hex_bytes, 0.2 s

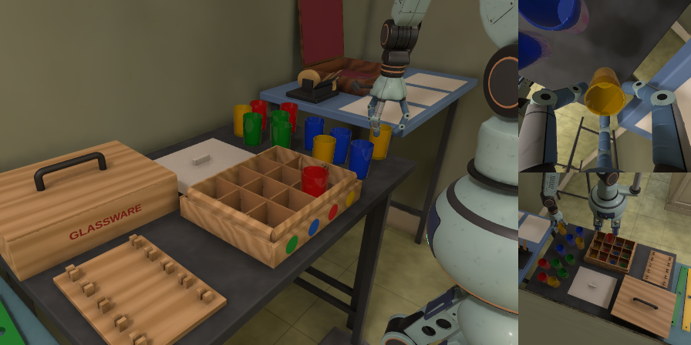R 356 393 1043, 0 100 0, 61 0 79, 57, tips 0 -36 147, 32 18 147, -32 19 147. Base. Camera 482, 1 46 89, 100 -3 0

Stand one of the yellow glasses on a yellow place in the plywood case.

800800813800800800BBE8008108027FA7FD80281F7EF7FF800800800
